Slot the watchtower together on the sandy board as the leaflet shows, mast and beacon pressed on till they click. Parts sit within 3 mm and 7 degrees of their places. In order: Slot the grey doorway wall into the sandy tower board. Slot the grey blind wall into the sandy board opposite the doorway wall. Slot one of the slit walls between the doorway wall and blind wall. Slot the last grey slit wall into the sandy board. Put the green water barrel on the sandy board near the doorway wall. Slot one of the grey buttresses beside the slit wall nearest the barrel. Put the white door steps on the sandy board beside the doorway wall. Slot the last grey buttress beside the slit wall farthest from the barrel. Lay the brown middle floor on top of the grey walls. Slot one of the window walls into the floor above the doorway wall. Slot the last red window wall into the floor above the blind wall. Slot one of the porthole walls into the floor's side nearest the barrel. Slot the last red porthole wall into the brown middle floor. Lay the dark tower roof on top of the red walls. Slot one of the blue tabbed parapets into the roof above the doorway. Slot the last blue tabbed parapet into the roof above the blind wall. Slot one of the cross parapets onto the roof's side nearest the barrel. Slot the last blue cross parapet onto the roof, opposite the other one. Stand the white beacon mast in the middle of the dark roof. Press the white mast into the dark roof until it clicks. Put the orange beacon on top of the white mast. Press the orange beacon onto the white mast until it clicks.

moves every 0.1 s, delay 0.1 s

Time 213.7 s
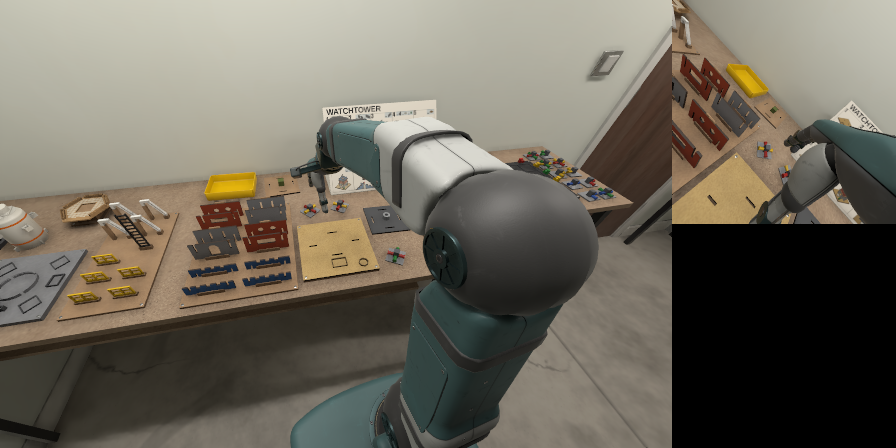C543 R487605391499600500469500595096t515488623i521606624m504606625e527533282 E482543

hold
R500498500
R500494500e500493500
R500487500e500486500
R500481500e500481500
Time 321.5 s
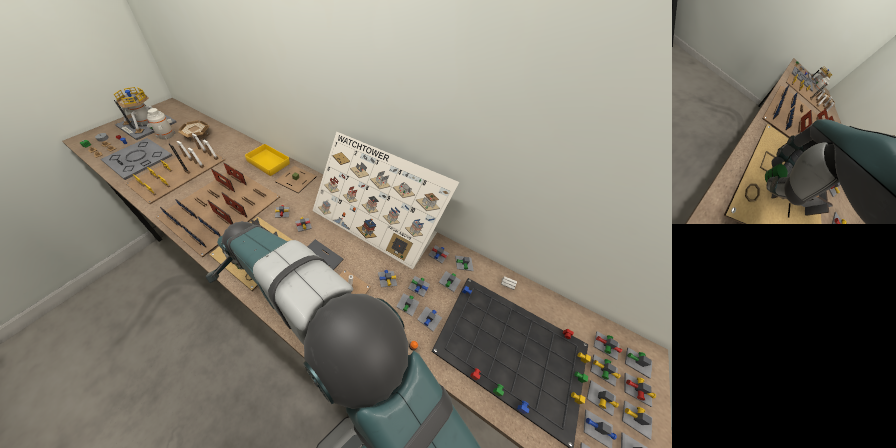C550 R430658349500600501435500576012t516531624i524558625m506558625e503567269 E552550

R501499501500500500500
hold
R500500499
hold
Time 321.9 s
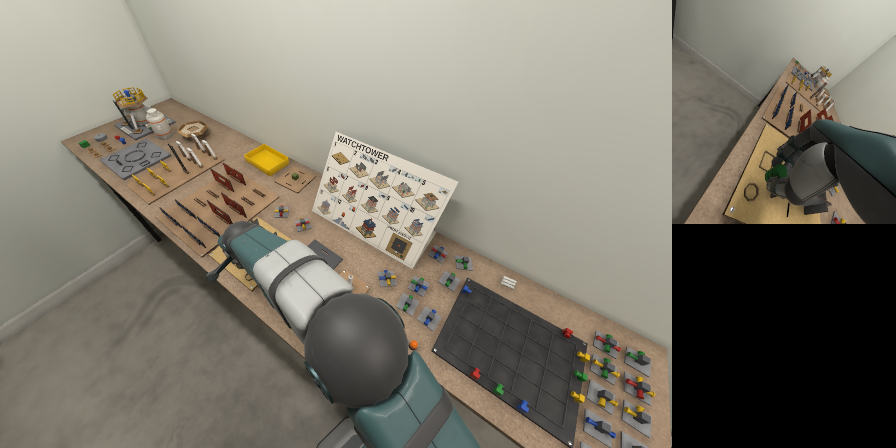C550 R430658349500600501435500576012t516531624i524558625m506558625e503567269 E552550

hold
hold
R503512502501500500500
R505523503
R504528502501500500500
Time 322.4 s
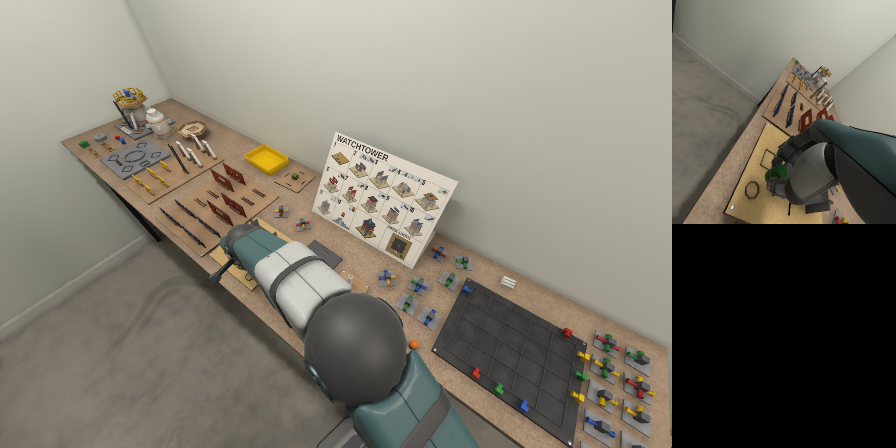C550 R431663350500600501435499576012t516531624i524558625m506558625e502569270 E552550

R501526501
R500520500
R500513500
R501507500
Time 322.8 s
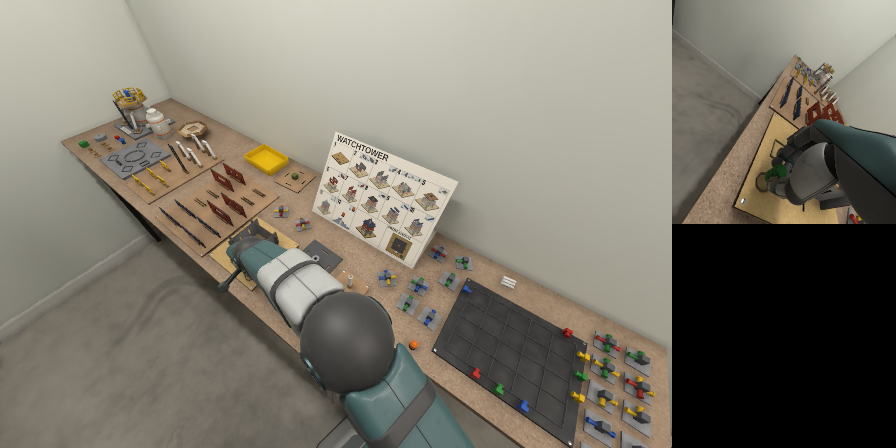C550 R431672350500600502435498576012t516531624i524558625m506558625e501573272 E552550

hold
hold
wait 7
R501501499
R501503499t499515496m499490495
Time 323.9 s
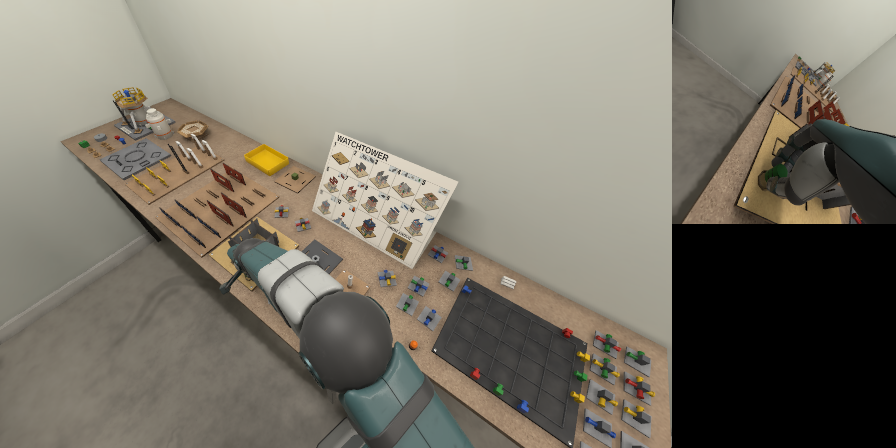C550 R431672350500600502435498576012t516531624i524558625m506558625e501573273 E552550

R501504499
R500504500
R500503500
R500503500
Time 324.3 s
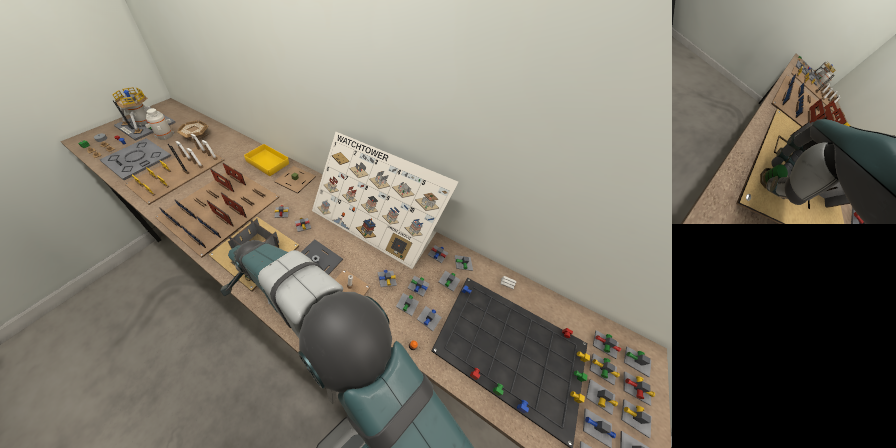C550 R431674350500600502435498576012t515531624i524558625m506558625e501574273 E552550

R500503499
R500503499
hold
hold
